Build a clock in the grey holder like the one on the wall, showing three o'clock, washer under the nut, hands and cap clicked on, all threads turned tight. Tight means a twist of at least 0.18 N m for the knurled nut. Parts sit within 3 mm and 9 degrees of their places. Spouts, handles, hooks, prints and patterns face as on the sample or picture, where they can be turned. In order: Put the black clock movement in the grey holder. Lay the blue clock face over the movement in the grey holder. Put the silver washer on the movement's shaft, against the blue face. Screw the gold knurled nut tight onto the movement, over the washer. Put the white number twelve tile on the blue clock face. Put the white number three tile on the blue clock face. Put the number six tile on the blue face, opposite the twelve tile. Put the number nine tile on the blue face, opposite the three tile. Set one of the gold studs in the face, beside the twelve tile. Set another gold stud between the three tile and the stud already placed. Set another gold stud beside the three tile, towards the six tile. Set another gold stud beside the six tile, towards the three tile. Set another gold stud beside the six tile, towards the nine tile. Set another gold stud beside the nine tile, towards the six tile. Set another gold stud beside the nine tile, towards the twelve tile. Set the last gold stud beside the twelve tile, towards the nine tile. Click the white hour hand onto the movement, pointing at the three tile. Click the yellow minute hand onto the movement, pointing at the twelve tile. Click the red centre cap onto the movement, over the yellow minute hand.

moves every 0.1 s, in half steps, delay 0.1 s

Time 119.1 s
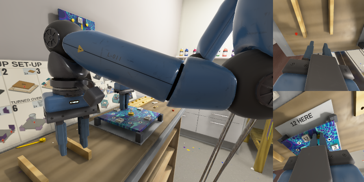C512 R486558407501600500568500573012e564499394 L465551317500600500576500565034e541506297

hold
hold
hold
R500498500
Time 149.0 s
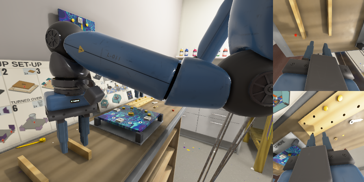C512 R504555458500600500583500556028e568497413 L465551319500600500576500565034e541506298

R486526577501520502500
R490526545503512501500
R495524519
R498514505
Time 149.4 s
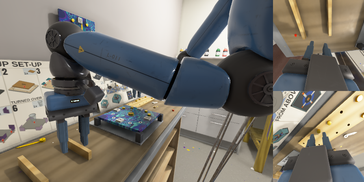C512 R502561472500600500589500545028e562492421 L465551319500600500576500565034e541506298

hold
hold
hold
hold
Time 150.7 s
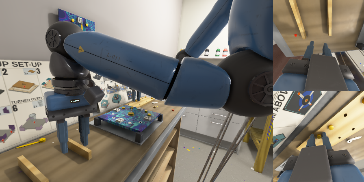C512 R502566472500600500589500546028e562491422 L465551319500600500576500565034e541506298

hold
hold
hold
R500500500
hold
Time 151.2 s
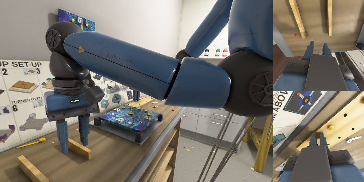C512 R502566473500600500589500546012e562491422 L465551319500600500576500565034e541506298

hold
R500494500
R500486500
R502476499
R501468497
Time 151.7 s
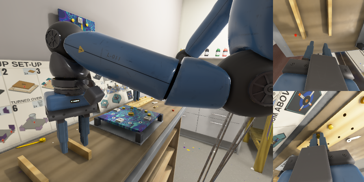C512 R502564473500600500589500546012e562492421 L465551319500600500576500565034e541506298

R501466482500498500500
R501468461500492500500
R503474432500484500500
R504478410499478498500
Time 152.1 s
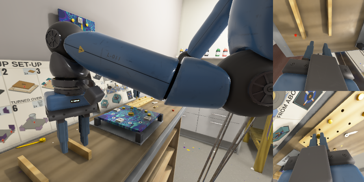C512 R502557467500600500587500549014e566496415 L465551319500600500576500565034e541506298

R507480394499474498500
R506484387500472500500
R505486386498472501500
R505488386497472499500
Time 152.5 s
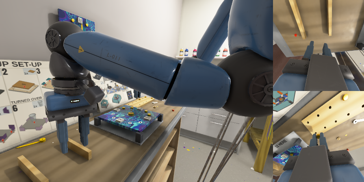C512 R503553443500600501575500566012e574501403 L465551319500600500576500565034e541506298

R505490386499472498500
R505492386500472500500
R505494384498472501500
R505496384498470501500
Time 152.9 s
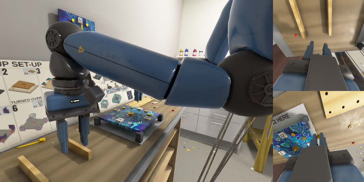C512 R504551418500600501560499580012e581504395 L465551319500600500576500565034e541506298

R507496383498470501500
R505498384497472499500
R504502386497472499500
R503504391500472500500
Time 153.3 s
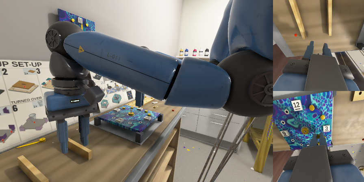C512 R505550392500600500541500591012e584505390 L465551319500600500576500565034e541506298

R504508403500476500500
R503512423498480501500
R502516452498486501500
R500518474
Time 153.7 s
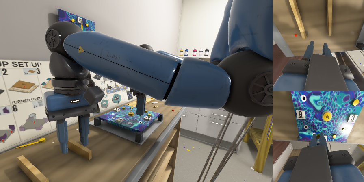C512 R506552373500600501524499597012e584505387 L465551319500600500576500565034e541506298

R498514490
R499508498
hold
R500500500500498500500
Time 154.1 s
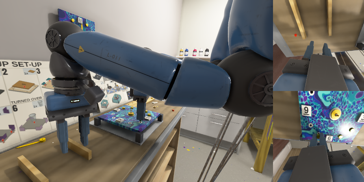C512 R506555371500600500523500597012e584505387 L465551319500600500576500565034e541506298

R500500500
hold
hold
hold
R500502500
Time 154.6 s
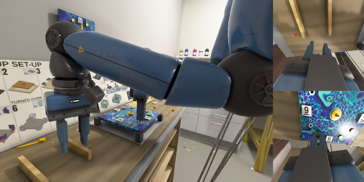C512 R506555371500600500522500598012e584505387 L465551319500600500576500565034e541506298

R500508500
R500512500
R500514500
R500514500
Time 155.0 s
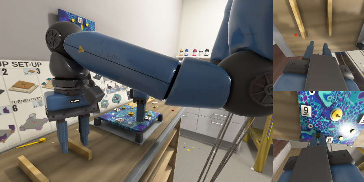C512 R506557371500600500522500598012e584504387 L465551319500600500576500565034e541506298

R500518500
R500522500
R500522500
R500526500
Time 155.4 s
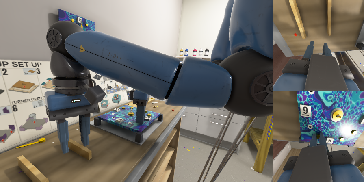C512 R506558371499600500522500597012e584504387 L465550319500600500576500565034e541506298

R501526502499500498500
hold
hold
hold
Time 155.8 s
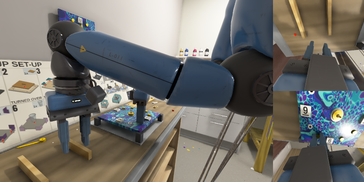C512 R506558371499600500522500597012e584504387 L465551319500600500576500565034e541506298

R500514500
R500502500499500498510
R500500500
hold
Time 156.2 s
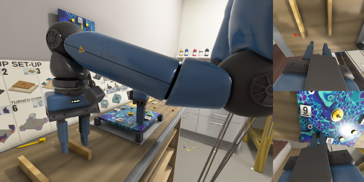C512 R506558371500600500522500598012e584505387 L465551319500600500576500565034e541506298

hold
hold
hold
R500496500
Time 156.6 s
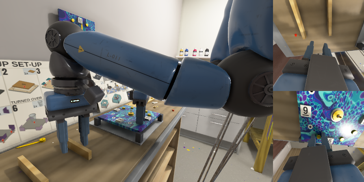C512 R506558371500600500522500598022e584505387 L465551319500600500576500565034e541506298

R500484504
R499472513500502500500
R501470540500508500500
R502474568500516500500
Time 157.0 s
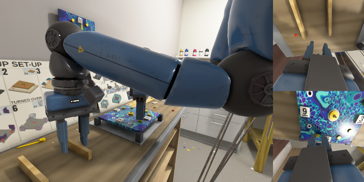C512 R506553375500600500525500597022e584505388 L465551319500600500576500565034e541506298

R502482596500524500500
R503488613500528500500
R503494620502530499500
R501498620502530499506
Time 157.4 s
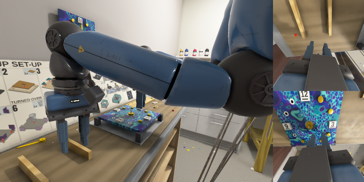C512 R506550399500600499544501590022e585505391 L465551319500600500576500565034e541506298

R501502620502530499500
R501504620502530499500
R499506621502530499500
R500508623503530501500
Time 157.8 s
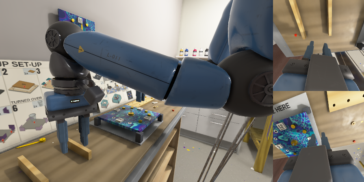C512 R507551425500600499563500577028e580504397 L465551319500600500576500565034e541506298

R502510622503530501500
R501510620502530499500
R499512621500530500500
R499514621500530500500
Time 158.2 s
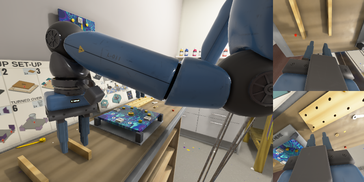C512 R507553452500600499579501561028e573500408 L465551319500600500576500565034e541506298

R500518618502530499500
R501520614503530501500
R501520599503526501500
R500522580502520499500
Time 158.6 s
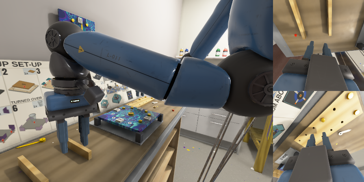C512 R508557476500600499591501542028e566493422 L465551319500600500576500565034e541506298

R500522548502512499500
R500520522
R499512507
R498504501
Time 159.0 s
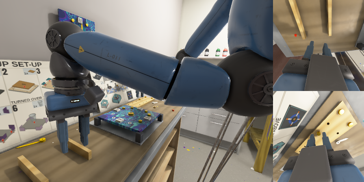C512 R508562483500600500593500537028e563490427 L465551319500600500576500565034e541506298

hold
hold
hold
R501508497
R501518497
